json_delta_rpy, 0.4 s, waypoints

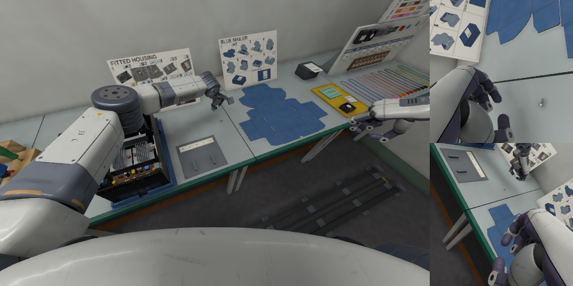R 390 -430 276, 1 0 -100, 59 81 0, 9, tips 17 30 107, 18 64 108, 6 44 74, -10 40 66, -21 39 60. L 728 -10 88, 9 19 -98, -82 57 3, 9, tips 17 -30 106, 17 -65 108, 6 -44 74, -10 -40 66, -22 -39 59. Base. Head 0 54. Camera 123 0 611, 58 0 -81, 0 -100 0

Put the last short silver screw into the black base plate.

{"right": {"position": {"x": 0.5, "y": -0.1, "z": 0.5}, "rotation": {"roll": 0.0, "pitch": 0.3, "yaw": 0.0}, "grip": 0.10, "index": {"index_x": -0.3, "index_y": 0.0, "index_z": -0.1}, "middle": {"middle_x": 0.0, "middle_y": -0.4, "middle_z": -0.2}, "ring": {"ring_x": 0.0, "ring_y": 0.0, "ring_z": 0.1}, "little": {"little_x": 0.3, "little_y": 0.0, "little_z": 0.0}}, "left": {"position": {"x": -6.5, "y": -5.9, "z": -25.9}, "rotation": {"roll": -10.9, "pitch": 6.2, "yaw": 22.2}, "thumb": {"thumb_x": -0.1, "thumb_y": -0.1, "thumb_z": 0.1}, "index": {"index_x": -0.1, "index_y": 0.5, "index_z": -0.1}, "middle": {"middle_x": -0.1, "middle_y": -0.3, "middle_z": -0.2}, "ring": {"ring_x": -0.2, "ring_y": 0.0, "ring_z": -0.2}, "little": {"little_x": 0.4, "little_y": 0.0, "little_z": -0.2}}, "head": {"pan": 0.0, "tilt": -0.1}}
